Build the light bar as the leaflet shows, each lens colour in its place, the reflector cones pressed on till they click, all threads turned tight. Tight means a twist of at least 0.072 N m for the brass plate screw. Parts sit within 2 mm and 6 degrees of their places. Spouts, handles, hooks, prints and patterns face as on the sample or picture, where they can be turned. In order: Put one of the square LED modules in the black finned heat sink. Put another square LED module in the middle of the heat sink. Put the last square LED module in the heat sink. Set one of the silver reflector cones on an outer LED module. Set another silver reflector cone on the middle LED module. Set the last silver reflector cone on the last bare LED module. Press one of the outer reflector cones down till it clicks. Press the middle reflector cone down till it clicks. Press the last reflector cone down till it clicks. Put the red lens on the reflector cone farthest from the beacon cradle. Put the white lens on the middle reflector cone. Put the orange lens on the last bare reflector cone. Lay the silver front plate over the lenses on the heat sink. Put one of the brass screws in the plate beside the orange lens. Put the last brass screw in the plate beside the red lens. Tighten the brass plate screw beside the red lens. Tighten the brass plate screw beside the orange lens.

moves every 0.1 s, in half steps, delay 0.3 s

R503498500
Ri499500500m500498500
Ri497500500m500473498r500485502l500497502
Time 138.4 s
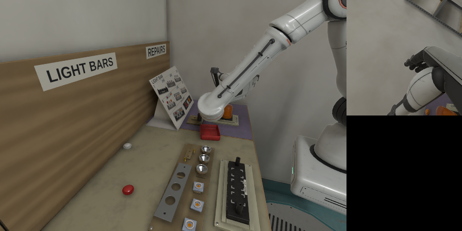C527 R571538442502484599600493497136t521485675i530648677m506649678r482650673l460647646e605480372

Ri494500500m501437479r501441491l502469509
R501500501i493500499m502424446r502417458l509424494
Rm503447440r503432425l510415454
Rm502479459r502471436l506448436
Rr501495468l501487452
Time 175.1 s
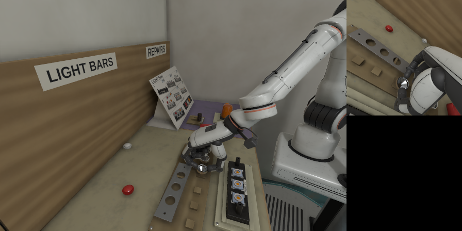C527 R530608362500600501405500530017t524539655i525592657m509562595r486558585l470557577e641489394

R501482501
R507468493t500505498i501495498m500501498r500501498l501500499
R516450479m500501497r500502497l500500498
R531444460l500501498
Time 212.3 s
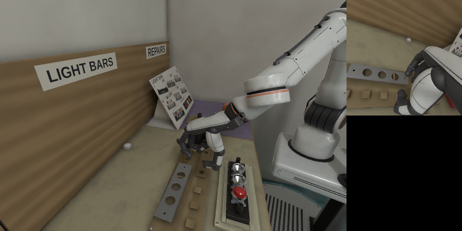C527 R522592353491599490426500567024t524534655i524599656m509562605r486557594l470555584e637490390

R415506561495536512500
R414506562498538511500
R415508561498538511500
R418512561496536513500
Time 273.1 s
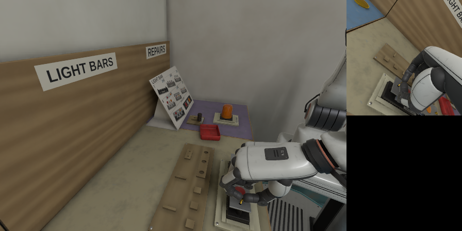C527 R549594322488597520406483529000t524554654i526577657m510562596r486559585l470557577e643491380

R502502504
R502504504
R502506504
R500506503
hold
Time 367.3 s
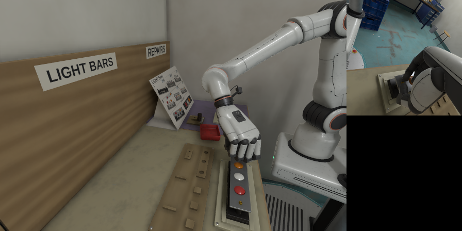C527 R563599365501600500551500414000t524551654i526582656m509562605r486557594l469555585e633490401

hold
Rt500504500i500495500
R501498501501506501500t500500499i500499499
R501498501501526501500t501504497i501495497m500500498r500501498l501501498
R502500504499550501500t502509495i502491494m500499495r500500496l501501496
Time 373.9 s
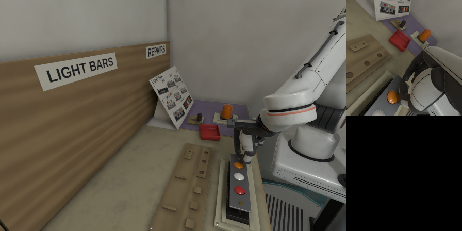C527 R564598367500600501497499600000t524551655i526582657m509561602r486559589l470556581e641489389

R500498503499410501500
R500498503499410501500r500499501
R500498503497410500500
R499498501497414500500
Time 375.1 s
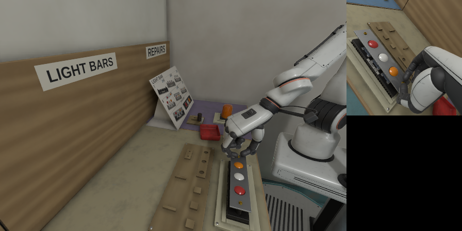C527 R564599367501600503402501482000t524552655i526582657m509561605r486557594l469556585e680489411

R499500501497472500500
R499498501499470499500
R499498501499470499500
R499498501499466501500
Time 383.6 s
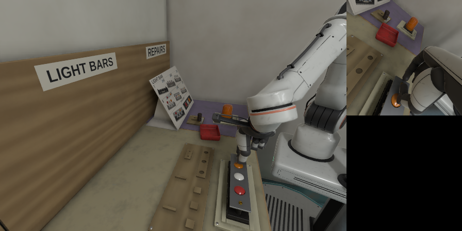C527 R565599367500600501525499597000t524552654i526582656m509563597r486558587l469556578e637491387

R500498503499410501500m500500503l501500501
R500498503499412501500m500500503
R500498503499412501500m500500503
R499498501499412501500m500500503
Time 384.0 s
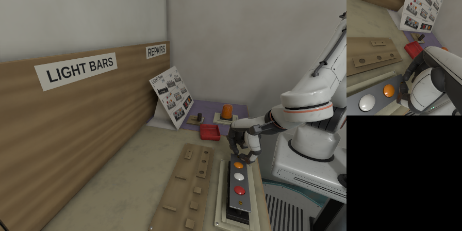C527 R564599368501600501458499591000t524552655i526582657m509562601r486558593l469555584e652487397

R499496501499412501500
R500496500499426501500
R499496501497440503500
R499496501496450502500
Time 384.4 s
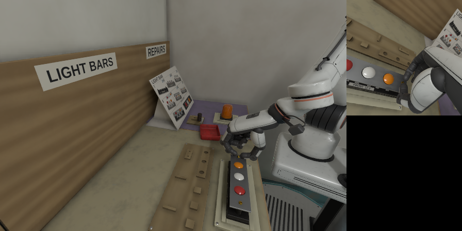C527 R563599368501600502411500545000t524552655i526582657m509562604r486557594l470555584e668487409

R499496504496458502500
R497496503499464501500
R499498501499468501500
R499498501497470500500
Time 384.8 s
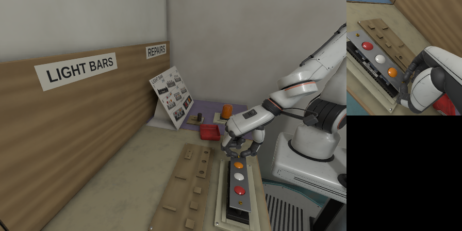C527 R564599367501600503400501498000t524552655i526582657m509562605r486557594l470555584e678488412

R497498503497472500500
R499498501499472501500
R499498501499472501500
R499498501499470499500
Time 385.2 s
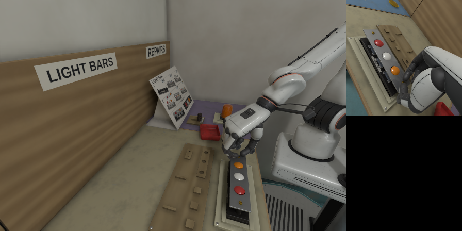C527 R564600367501600502405502469000t524552655i526582657m509562605r486557594l470555584e680488409

R499498501499466499500
R500500500499462499500
R500500500499458499500
R497498500499454501500
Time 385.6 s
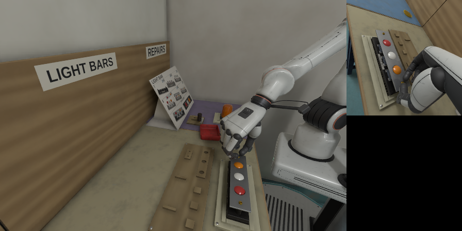C527 R563599367501600502413501451000t524552655i526582657m509562605r486557594l470555584e678488408

R497498500499446501500
R500500500499436499500
R500500500500428497500
R501500499500418497500
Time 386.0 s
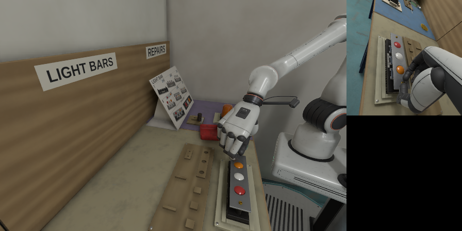C527 R563599366500600501432501426000t524552655i526582657m509562605r486557594l470555584e672487405

R501502499500412497500
R503504500500410497500
R503502500501416496500
R503502500501428496500
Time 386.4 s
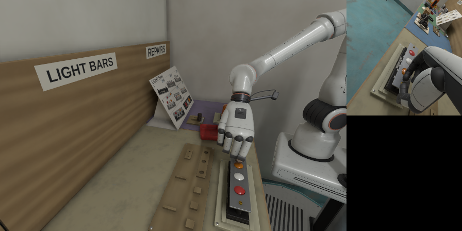C527 R563598365499600501479501402000t524552655i526582657m509562605r486557594l470555584e656486403

R503502503501446496500
R503502503503472497500
R503500503
hold
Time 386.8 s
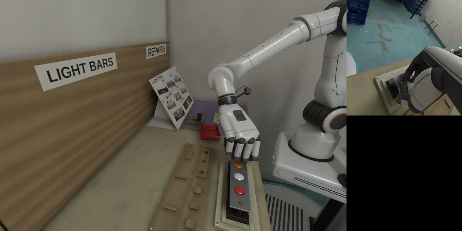C527 R563599365499600500540500408000t524552655i526582657m509562605r486557594l470555584e637489402

hold
Rt500504500i500496500
Rt500505500i500495500
Ri501495500
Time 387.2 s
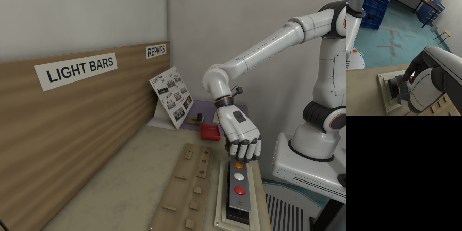C527 R563599365500600501551501414000t524552655i526582657m509562605r486557594l470555584e633490401

Rt500499500i501495500
R501500501500508500500t501502498i501497498
R500500503500528500500t501504497i501497497m500500497r500500497l500501497
R499500504499550501500i500498498m500500496r500500496
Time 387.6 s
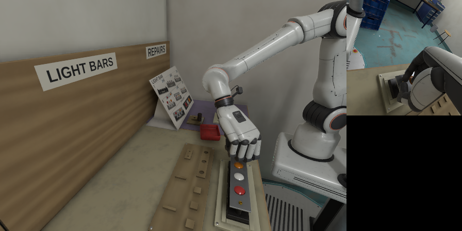C527 R563599365500600501551501414000t524555655i526578657m509562605r486557594l470555584e633490401

R500498506499572501500i500497498m500500495r500500496l500501497
R500498506499584501500t501505498i500496498m500500496r500501496l500501497
R500498506500590503500i501495498m500500496
R502498504500590503500t501506498m500500497r500501497l501501498
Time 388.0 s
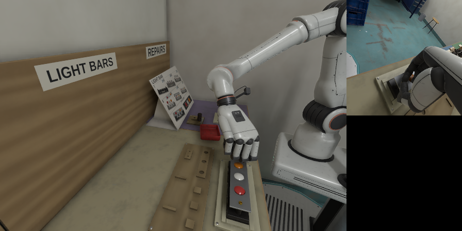C527 R563599365501600501526501403000t524555654i526578656m509562602r486558590l470556581e638489402

R503498506500582503500t501506497i501494497m500500497r500501497l501500498
R503498506500574503500t501507497i501494497m500500497
R503498503502564504500t501508496i501493496r500501497l500500498
R503498503502554504500
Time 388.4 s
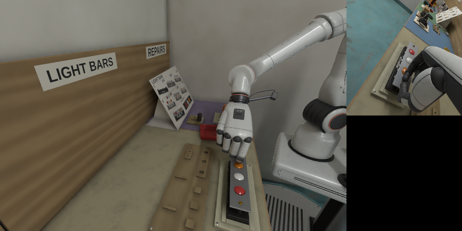C527 R563599366502600501462501408000t524555655i526578656m509562597r486559587l470557578e657486403

R503498503500546503500t502509495i502492496m500501498r499501498l500501498
R503500503500542503500
R503500503500538503500t502510495i501491495m500501498r500501498l500501498
R503498503501532501500
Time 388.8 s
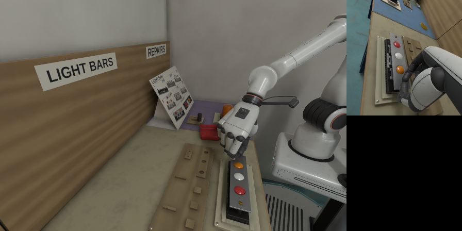C527 R563600366502600501425502434000t524555655i526578656m509562595r486560584l469557576e672487405

R503498503501530501500t502512494i501490495m500500498r500501498
R501500501500530500500
R501500501500528500500m500500498r499501498l501501499
R503500500500528500500
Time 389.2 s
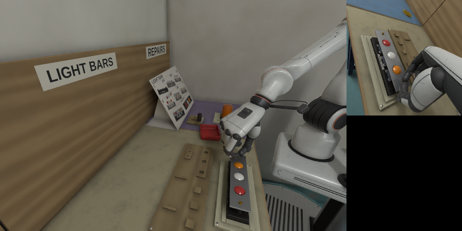C527 R563600367501600501410502457000t524555655i526578656m510563592r486560582l469559574e678488408

R503500500500530500500
R503500500500532500500
R503500503501536501500
R503500503501542499500
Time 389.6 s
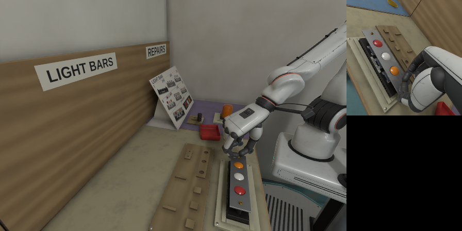C527 R563600367501600501402501478000t524555655i526578656m510563590r485561580l469560573e680489410

R504500501501548499500
R503500500500556500500
R503500503500570500500
R503500503501584499500
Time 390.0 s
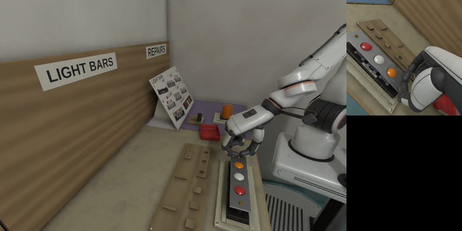C527 R563599368500600501401500513000t524556655i526578656m510563590r485561580l469560573e677488413

R503500500503590497500
R504502498503590497500
R504502498501590499500
R503502500500590497500
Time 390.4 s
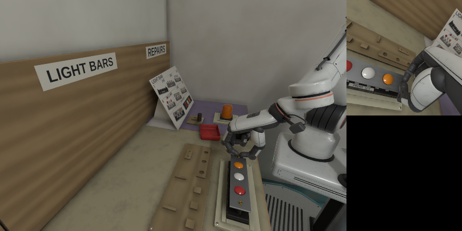C527 R564599368499600500420499559000t524555655i526577657m510563590r485561580l469560573e668487409

R503502500500590497500
R503502500500590497500
R503502500498590496500
R503502500498590496500
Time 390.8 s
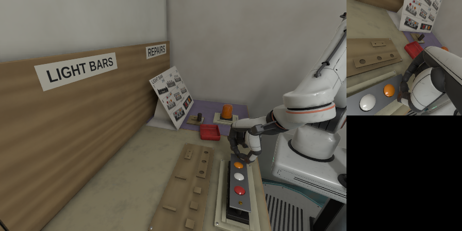C527 R564599367499600501475499597000t524555655i526577657m510563590r485561580l469560573e650487395

R501502501500590497500
R501502501499592499500
R501502501497592497500
R501500501497592497500
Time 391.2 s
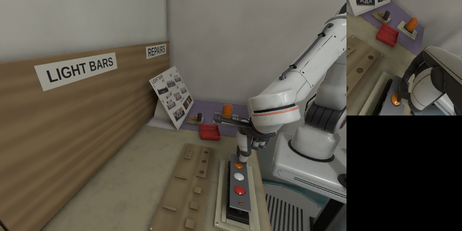C527 R565598366499600502540499592000t524555655i526577656m510563590r485561580l469560573e635491386

R501500501496592499500
R501502501497588500500
R501500501497574500500
R501500501496556499500
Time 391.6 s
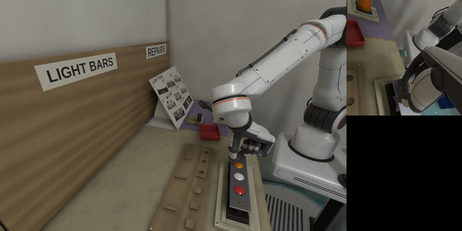C527 R564598365500600502593499538000t523554655i526577656m510563590r485561580l469560573e622496386

R503500503496530499500t505514493i502491495m500501499r500500499l500500499
hold
R504500504497502500500
hold
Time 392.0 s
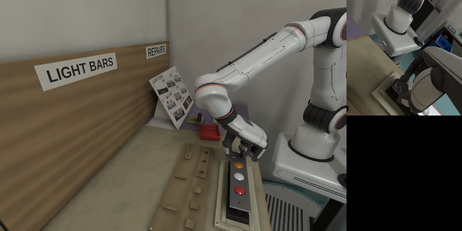C527 R564599365501600502600499497000t523554655i526577656m510564590r485561580l469560573e620497390

hold
Rt503509495i501494496
R504500504497494500500t501503499i500498499
R504500504497472500500t500499500i500501500
R506500503497446500500t500498500i500502500
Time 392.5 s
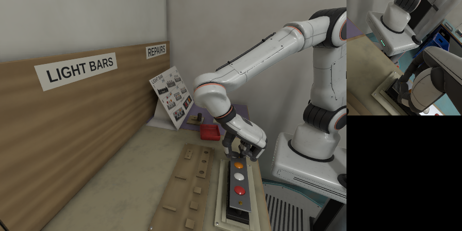C527 R564599365501600502600499496000t523554655i527577656m510564589r485561579l468560572e620496390

R506500503500426500500i500503500
R506500503500414500500t501497500i500503500
R504498501500408500500
R504498501501408499500t500498500
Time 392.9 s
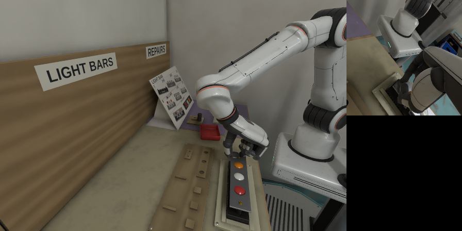C527 R564599366500600501597500524000t522552655i526578656m510564589r485561579l468560572e622496387

R504498501501408499500t500501499i499501500m500498507r500498506l501498505
R503500503500406500500m500497510r500498505l501498504
R503498503500406500500t501501500m499498511r500497510l501497508
R500498503500408500500t501501500m499500507r500500506l500499505
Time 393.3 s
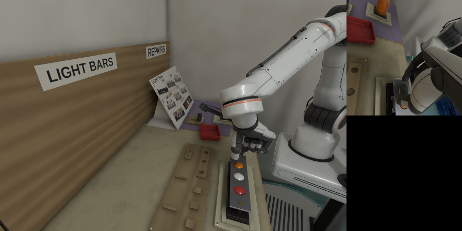C527 R565599366500600501560499580001t523550655i526580656m510564589r485561579l468559572e631493385

R500498503500408500500m499501506r500500505l500500504
R500498503500408500500m500500503r500500503l501500502
R500498503499408501500m500500503l501500502
R500500503499406501500r500499502l501500502
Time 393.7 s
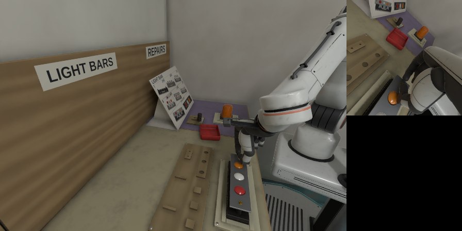C527 R564599367500600501503499600000t524551655i526582657m509561601r486558589l469556580e641489389

R500498503499408501500r500499502l501500502
R501498501499410501500
R501498501499416501500l501499501
R500498503499422501500
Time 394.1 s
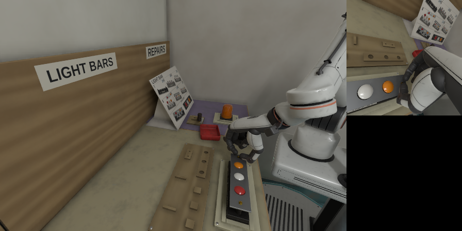C527 R564599368500600501438499578000t524552654i526582657m509561605r486558592l469556583e658486402

R499498501496432502500
R499498501496446502500
R499496501499456501500m499501501
R499496501499462501500i501500500
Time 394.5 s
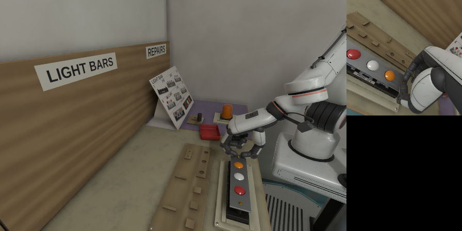C527 R563599368501600503403500525000t524552654i526582656m509561605r486557594l470556584e673487412

R499496501496466502500
R499498501496468502500
R497498503499472501500
R497498503500472500500
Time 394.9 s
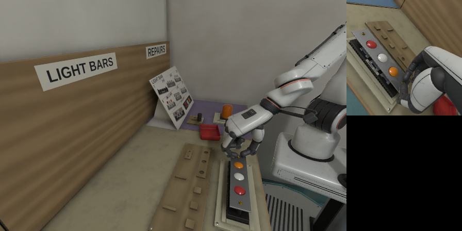C527 R564600368501600503401501489000t524552654i526582657m508562605r486557594l470555584e679488412

R499498501497472500500
R499498501497472500500
R499498501499470501500i499500500m501500500
R500498500500468500500
